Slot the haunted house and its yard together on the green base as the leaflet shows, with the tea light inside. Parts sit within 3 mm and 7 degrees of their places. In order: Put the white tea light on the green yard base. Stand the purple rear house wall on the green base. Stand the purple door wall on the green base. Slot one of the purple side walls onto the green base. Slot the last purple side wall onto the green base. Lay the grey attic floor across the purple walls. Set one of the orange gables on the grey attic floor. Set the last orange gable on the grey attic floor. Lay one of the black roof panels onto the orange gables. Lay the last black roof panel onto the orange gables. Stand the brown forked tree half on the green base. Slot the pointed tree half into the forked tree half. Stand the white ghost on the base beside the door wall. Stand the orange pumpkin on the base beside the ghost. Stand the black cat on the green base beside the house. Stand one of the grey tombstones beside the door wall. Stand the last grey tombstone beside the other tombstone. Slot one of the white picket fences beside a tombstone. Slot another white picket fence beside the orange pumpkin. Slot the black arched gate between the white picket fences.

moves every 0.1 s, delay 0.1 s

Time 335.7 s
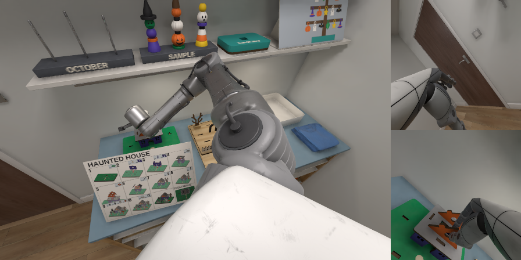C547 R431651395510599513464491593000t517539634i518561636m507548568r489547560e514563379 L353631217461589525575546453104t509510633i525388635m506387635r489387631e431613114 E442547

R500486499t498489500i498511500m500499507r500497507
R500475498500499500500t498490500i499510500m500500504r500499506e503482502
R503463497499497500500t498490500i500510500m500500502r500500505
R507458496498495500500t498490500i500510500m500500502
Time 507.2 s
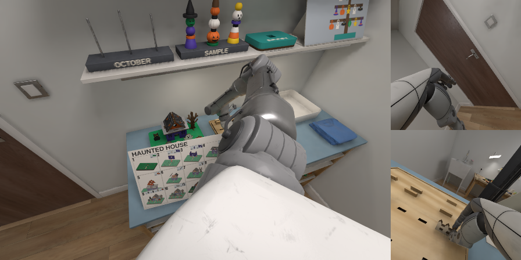C547 R556680396519598499531493405000t517540634i517563635m507547580r489543571e556563374 L352632217461589525575546453104t509510633i525388635m506387635r489387631e431614115 E442547

Rt500501500i500499500
Rt501512495i501488495m500500498r500501499
R501498499t503524489i504477489m500500496r500500497
R501489499t504531484i506471484r500500497
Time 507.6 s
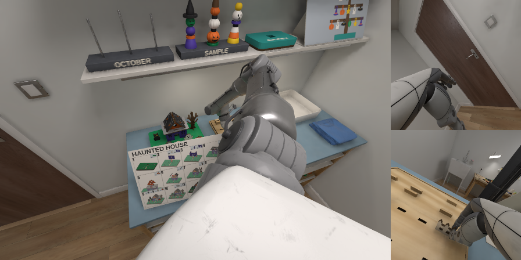C547 R556680396519598499531493405000t517542634i517560635m507547580r489543571e556563374 L352632217461589525575546453104t509510633i525388635m506387635r489387631e431614115 E442547

R498479498t504530485i506472485m500500497r500500497
R490472495501500501500t503529486m500500497r500500497
R479473492t503529486m500500497r500500497
R465478488502500501500t503529486m500500497r500500497
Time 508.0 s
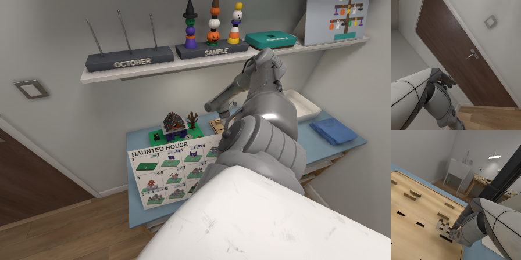C547 R555673395518598500531494405000t517544633i518559635m507547575r489544567e558556373 L352632217461589524575546453104t509510633i525388635m506387635r489387631e431614114 E442547

R454486485503500501500t503529486m500500497r500501497
R448492484503500501500t503529486m500500497r500501497e488497505
R448497483503500501500t503529486m500500497e485502506
R448498482504500502500t503529486m500500497r500501498e485506505
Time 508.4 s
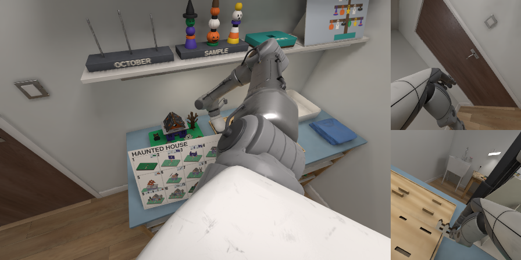C547 R536667390517598504532498405000t517543634i518559635m507547571r489544563e556552375 L352632217461589524575546453104t509510633i525388635m506387635r489387631e431614115 E442547

R448498482504500502500t503529486m500501498e484508505
R448499483504500502500t503529486m500501498r500501499e479510506
R448500483504500502500t503529486i506472485r499502499
R447501483504500502500t503529486
